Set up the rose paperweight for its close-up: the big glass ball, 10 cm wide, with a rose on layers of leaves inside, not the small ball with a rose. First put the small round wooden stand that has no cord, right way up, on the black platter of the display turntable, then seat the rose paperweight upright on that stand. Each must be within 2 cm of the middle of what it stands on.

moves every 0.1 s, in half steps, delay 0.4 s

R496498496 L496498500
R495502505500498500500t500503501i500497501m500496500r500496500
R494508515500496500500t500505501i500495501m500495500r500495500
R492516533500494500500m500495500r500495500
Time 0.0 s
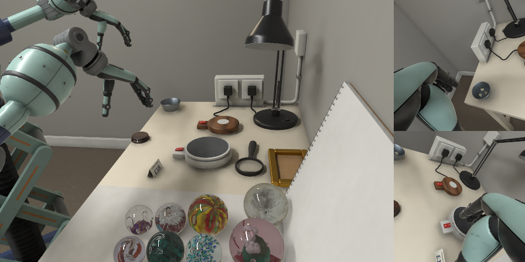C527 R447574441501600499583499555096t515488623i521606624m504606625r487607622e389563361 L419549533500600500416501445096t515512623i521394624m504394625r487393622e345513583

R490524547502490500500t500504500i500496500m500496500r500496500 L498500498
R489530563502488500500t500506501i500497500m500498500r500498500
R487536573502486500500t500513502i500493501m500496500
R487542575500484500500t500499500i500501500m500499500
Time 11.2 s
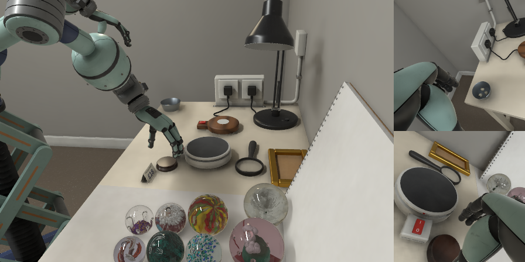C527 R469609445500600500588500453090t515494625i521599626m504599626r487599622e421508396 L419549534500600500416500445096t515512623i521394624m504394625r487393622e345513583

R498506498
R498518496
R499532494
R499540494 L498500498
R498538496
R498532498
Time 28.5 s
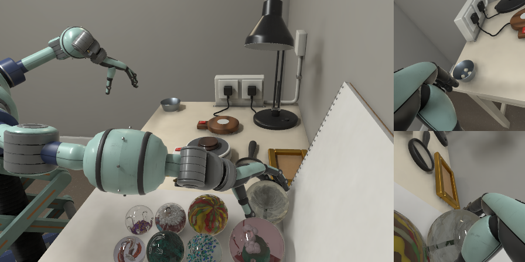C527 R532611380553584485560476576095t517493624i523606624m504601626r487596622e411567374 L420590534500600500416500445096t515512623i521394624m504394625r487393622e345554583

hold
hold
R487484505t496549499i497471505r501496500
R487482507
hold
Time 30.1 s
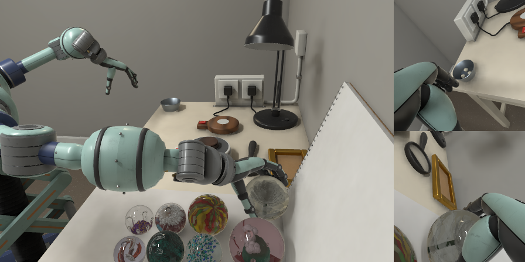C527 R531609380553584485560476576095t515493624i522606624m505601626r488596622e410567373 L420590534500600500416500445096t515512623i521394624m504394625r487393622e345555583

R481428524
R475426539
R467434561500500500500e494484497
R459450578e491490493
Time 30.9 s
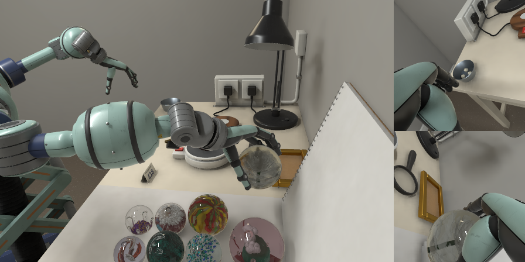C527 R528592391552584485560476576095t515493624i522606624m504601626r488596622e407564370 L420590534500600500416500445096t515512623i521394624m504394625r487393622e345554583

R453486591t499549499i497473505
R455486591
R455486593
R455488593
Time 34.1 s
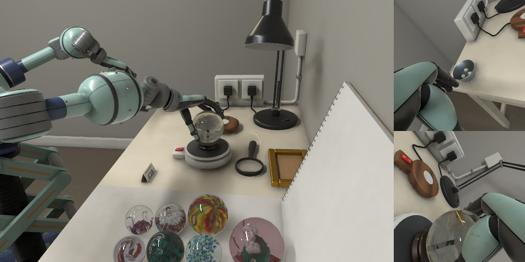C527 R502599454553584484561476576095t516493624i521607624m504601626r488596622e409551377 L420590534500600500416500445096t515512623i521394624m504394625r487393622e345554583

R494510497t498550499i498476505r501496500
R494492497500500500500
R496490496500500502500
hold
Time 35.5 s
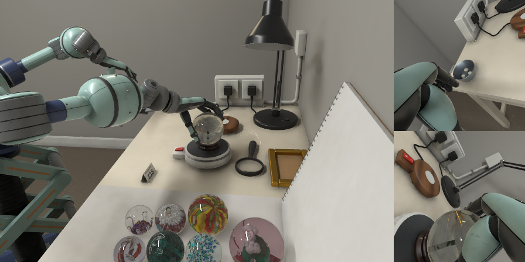C527 R502600454553583485560475576095t515494624i521607624m504601626r488597622e409552377 L419590534500600500416500445096t515512623i521394624m504394625r487393622e345554583

R495502495t499502501i500499500m500501500r500502500
R495500495t499500500i500501498m500504500r500504500
Rt500494497i500506495m500507497r500510499
R493496495t500489494i500512491m500510495r500515495
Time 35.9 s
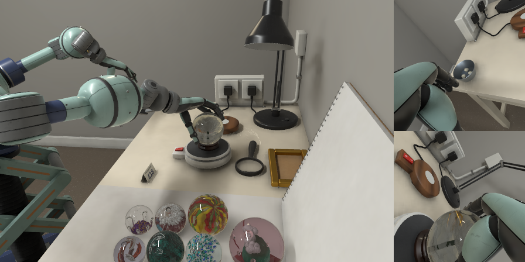C527 R502600454554583485560475576096t516489623i522610622m504602626r488598622e409552377 L419590534500600500416500445096t515512623i521394624m504394625r487393622e345554583

R490488497t500488493i500515487m500510494r500513495
R486478500t499493496i500506495r500509495
R478466501i500499501
R471456505t503500501i500495505
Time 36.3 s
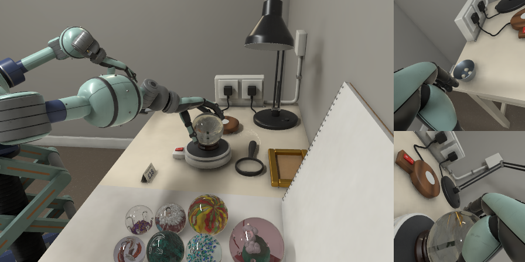C527 R501600454553583485560475576096t514487623i521612622m504606625r488602622e409552377 L419590534500600500416500445096t515512623i521394624m504394625r487393622e345554583

R465442506t501500501i500495504r500501499
R461432507
R459424509t498501500i500497502
R459424509t500501499
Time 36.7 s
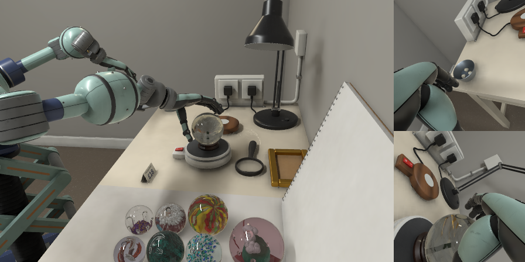C527 R499596455553583485560475576096t514477617i521622613m504616619r488616616e408551376 L419590534500600500416500445096t515512623i521394624m504394625r487393622e345554583

R463432508
R471444505
R477458503
R484472502
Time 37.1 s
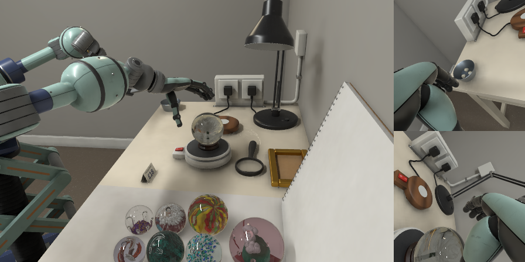C527 R492584457553583485560475576096t515477618i521617617m504616619r487617615e405547374 L419590534500600500416500445096t515512623i521394624m504394625r487393622e345554583

R490486499
R496494498
hold
hold
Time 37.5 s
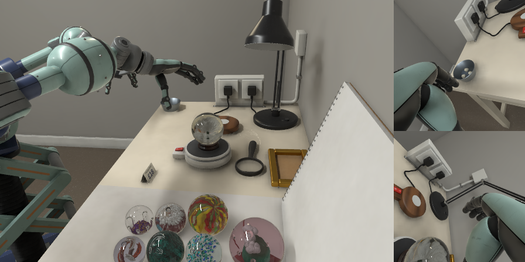C527 R486572458553583485561475576096t515478617i521616618m504616619r487617615e402542374 L419590534500600500416500445096t515512623i521394624m504394625r487393622e345554583

hold
hold
R498500496
hold
R498500498
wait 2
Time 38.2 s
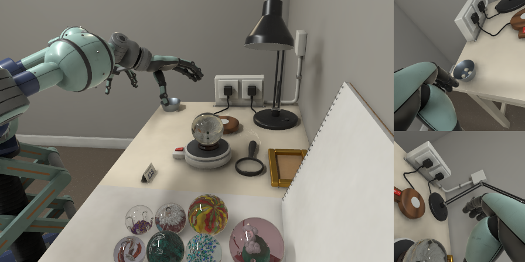C527 R485570459553583485561475576096t515478617i521616618m504616619r487617615e401541375 L419590534500600500416500445096t515512623i521394624m504394625r487393622e345554583

hold
hold
hold
hold
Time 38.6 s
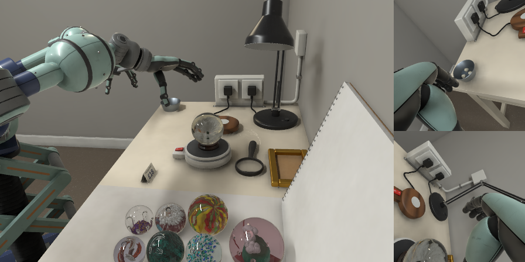C527 R485571459553583485561475576096t515478617i521616618m504616619r487617615e401541375 L419590534500600500416500445096t515512623i521394624m504394625r487393622e345554583

hold
hold
hold
hold
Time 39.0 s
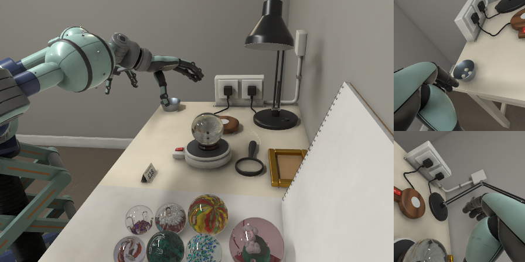C527 R485570459553583485561475576096t515478617i521616618m504616619r487617615e401541375 L419590534500600500416500445096t515512623i521394624m504394625r487393622e345554583

hold
hold
hold
hold
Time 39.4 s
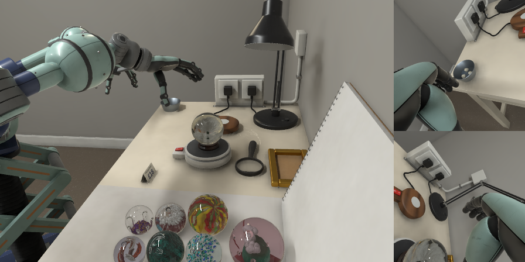C527 R485570459553583485561475576096t515478617i521616618m504616619r487617615e401541375 L419590534500600500416500445096t515512623i521394624m504394625r487393622e345554583

done
